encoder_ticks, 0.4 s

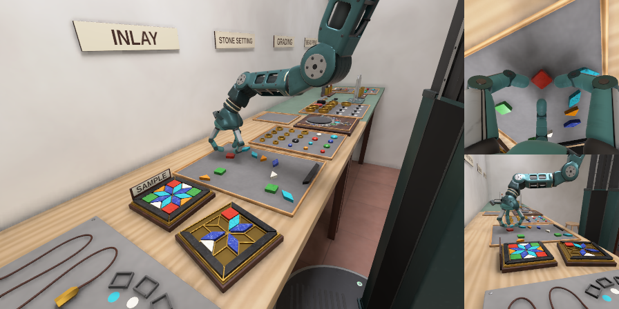R joints 34 12 73 35 -63 117, 448 -178 29, 0 0 -100, -95 -32 0, 46, tips 0 -31 137, 27 16 136, -27 15 136. Torso joints 811. Base. Camera 226 534 352, 27 -87 -41, -96 -27 -5
2430,2183,2877,2444,1336,3385,46,0,-31,137,27,16,136,-27,15,136,811,0,0,2048

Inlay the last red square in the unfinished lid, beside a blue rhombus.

2432,2184,2863,2454,1349,3370,46,0,-31,137,27,16,136,-27,15,136,811,0,0,2048
